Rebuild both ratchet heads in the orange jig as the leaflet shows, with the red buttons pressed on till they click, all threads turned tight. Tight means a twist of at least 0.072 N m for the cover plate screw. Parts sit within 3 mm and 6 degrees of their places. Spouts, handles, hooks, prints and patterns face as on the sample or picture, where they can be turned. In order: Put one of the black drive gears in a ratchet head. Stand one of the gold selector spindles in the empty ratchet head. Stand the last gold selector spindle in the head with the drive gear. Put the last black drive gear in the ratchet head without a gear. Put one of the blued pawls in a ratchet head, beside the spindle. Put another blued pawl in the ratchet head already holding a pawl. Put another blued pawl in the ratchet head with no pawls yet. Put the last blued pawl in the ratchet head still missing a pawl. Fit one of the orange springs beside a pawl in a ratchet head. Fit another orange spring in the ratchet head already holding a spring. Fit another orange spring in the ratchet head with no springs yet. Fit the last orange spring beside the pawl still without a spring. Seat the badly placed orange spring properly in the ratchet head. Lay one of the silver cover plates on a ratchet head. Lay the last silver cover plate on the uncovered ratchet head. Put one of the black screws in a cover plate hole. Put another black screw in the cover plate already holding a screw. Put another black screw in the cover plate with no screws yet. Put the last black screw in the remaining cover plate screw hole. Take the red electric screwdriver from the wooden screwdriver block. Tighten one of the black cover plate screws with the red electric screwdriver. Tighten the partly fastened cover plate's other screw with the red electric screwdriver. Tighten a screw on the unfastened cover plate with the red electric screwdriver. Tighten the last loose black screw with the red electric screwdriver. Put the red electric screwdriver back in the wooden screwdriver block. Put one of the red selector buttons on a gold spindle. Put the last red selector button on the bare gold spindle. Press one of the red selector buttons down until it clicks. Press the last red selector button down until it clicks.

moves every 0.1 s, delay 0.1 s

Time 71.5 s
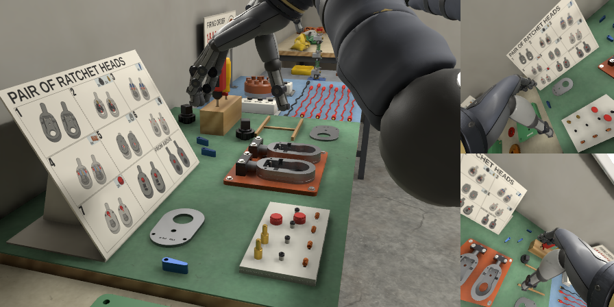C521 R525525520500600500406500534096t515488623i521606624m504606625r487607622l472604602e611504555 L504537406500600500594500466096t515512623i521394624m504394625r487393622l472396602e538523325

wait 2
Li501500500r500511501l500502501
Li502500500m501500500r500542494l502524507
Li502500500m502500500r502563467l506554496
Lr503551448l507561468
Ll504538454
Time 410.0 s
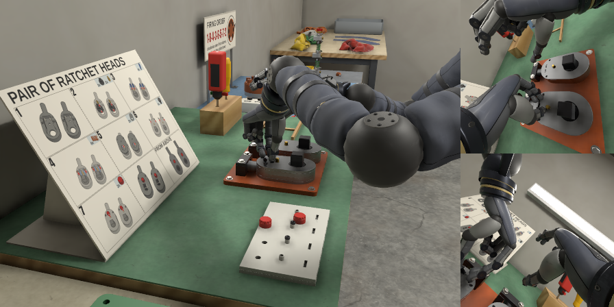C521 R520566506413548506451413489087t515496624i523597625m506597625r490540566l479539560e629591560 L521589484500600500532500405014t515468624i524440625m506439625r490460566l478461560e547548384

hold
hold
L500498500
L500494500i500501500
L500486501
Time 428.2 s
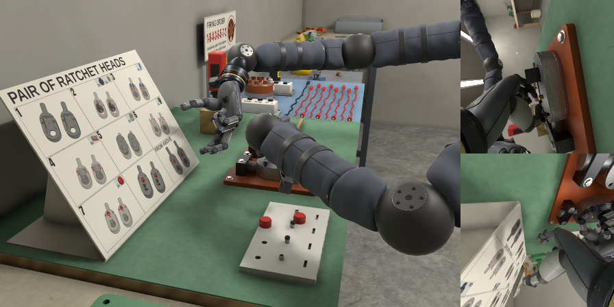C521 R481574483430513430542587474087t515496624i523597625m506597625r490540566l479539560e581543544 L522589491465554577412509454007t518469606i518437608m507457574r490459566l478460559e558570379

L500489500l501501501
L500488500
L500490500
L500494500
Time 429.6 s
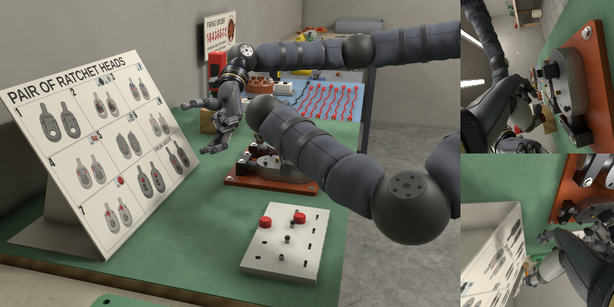C521 R481574483430513430542587474087t515496624i523597625m506597625r490540566l479539560e581543544 L522580491465554577412509454008t518469606i518437608m507456574r490460566l479461560e556565378

hold
hold
hold
Lt500501502i500499502m500500501
Lt500507509i499491511m499499512
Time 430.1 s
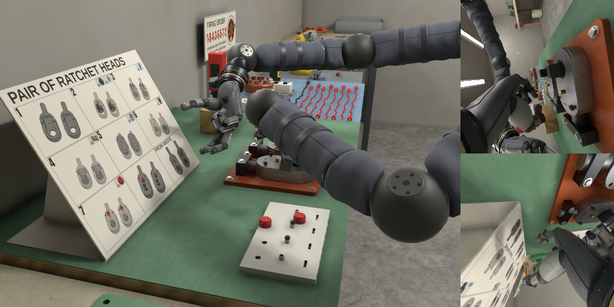C521 R481574483430513430542587474087t515496624i523597625m506597625r490540566l479539560e581543544 L522579491465554577412509454008t518469607i518436609m507456574r490460566l479461560e556565378

Lt501519517i501476517m498491532
Lt500532516i502464513m499463546
Lt498534508i506469504m500441537
Li506483499m502454518
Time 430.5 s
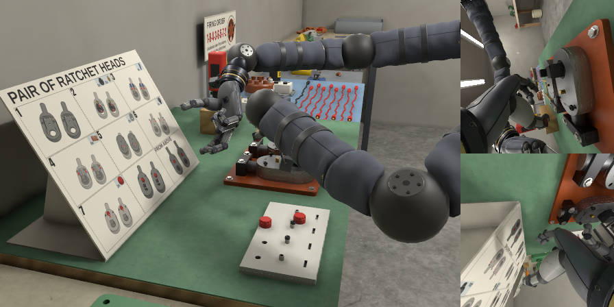C521 R481574483430513430542587474087t515496624i523597625m506597625r490540566l479539560e581543544 L522579491465554577412509454073t518500625i520400626m505424623r490460566l479461560e556565378

Lt497512497m501472502
Lm501489499
Lt499503499i500499500
hold
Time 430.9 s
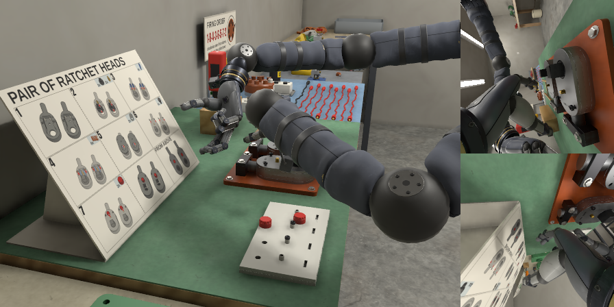C521 R481574483430513430542587474087t515496624i523597625m506597625r490540566l479539560e581543544 L522579491465554577412509454096t515513623i523395625m506394625r490460566l479461560e556565378

hold
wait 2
R501496500
R501492500
R500485500
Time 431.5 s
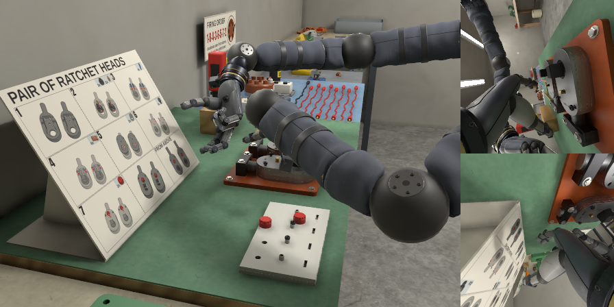C521 R481572483430513430542587474087t515496624i523597625m506597625r490540566l479539560e581542545 L522579491465554577412509454096t515513623i523395625m507394625r490460566l479461560e556565378

R500480500
R500482500
R500489500
R500495500
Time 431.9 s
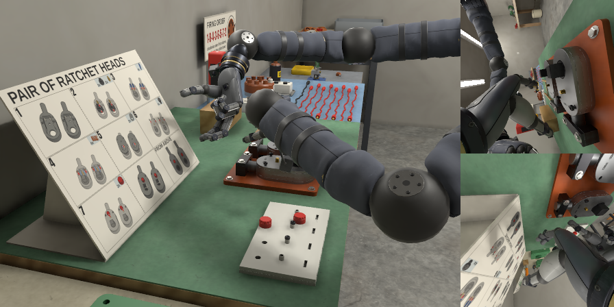C521 R481565483430513430542587474087t515496624i523597625m506597625r490540566l479539560e580539545 L522579491465554577412509454096t515513623i523395625m507394625r490460566l479461560e556565378

hold
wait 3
R500499500
R500497499498501500500
R499491498494502501500
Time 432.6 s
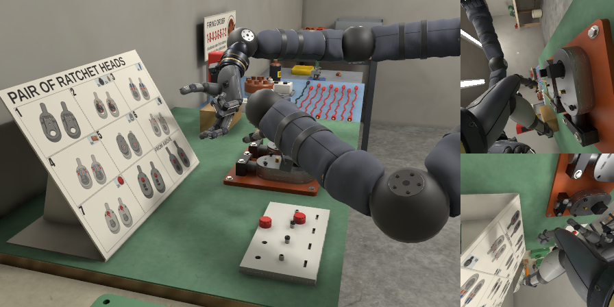C521 R481564483429512430542586472087t515496624i523597625m506597625r490540566l479539560e580539546 L522579491465554577412509454096t515513623i523395625m507394625r490460566l479461560e556565378

R498485497490504501500
R498479497487506501500e503500509
R498472498482508500500e505498513
R498466501478510500500e507500516
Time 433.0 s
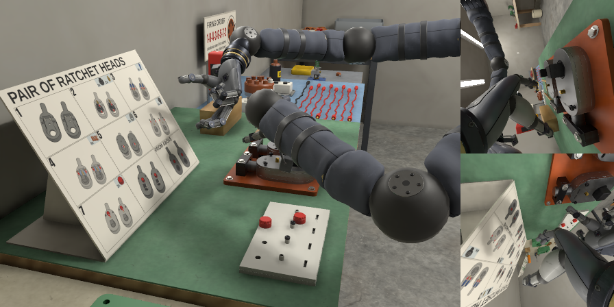C521 R480555482423498436538579453087t515496624i523597625m506597625r490540566l479539560e582539549 L522579491465554577412509454096t515513623i523395625m507394625r490460566l479461560e556565378

R498461503474511498500e509503516
R499458508471513497500e510501519
R501456514468514495500e513502522
R503456520465515492500e515503523
